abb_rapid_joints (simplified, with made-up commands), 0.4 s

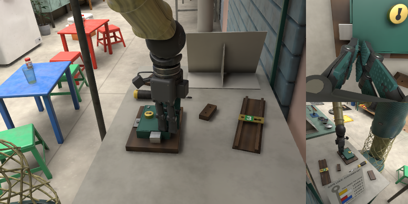R joints 126 23 31 108 -60 -45 85, 704 -134 861, -1 1 -100, 50 86 0, 8. Torso joints 611. Camera 638 -699 1276, 4 85 -52, 99 -10 -8
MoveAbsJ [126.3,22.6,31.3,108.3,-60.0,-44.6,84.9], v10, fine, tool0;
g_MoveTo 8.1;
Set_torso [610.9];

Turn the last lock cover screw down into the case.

MoveAbsJ [128.6,19.4,27.3,108.9,-55.8,-40.9,105.0], v40, fine, tool0;
g_MoveTo 0.0;
Set_torso [612.1];
